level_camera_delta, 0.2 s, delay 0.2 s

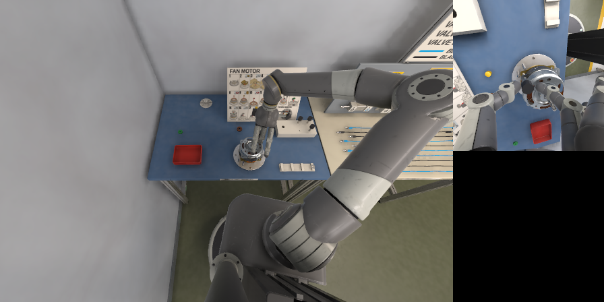R 170 732 477, -4 99 -17, -18 -17 -97, 29, tips 0 -28 176, 30 125 157, 0 25 178, -30 121 160. Base. Camera 873, 0 88 47, 100 0 0

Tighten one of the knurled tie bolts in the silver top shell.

R499500500500487499500t500500500i500500500m500500500r500502498
